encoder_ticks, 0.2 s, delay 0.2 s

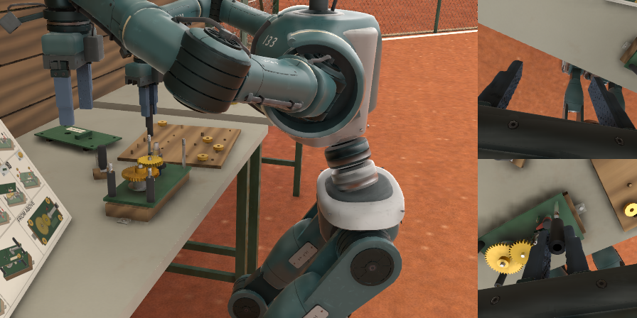R joints 107 44 -102 113 -79 86 94, 411 -163 179, 0 -1 -100, -45 -89 0, 17. L joints 119 62 -93 100 -72 110 -139, 416 322 317, 0 0 -100, 0 -100 0, 80. Torso joints 346. Base. Camera 118 1154 559, 5 -93 -35, -100 -6 2
3267,2549,889,3335,1151,3023,3121,17,3400,2753,991,3191,1231,3295,472,80,346,0,0,2048

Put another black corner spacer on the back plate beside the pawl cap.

3250,2549,880,3333,1132,3009,3120,0,3399,2753,991,3191,1231,3294,472,80,346,0,0,2048
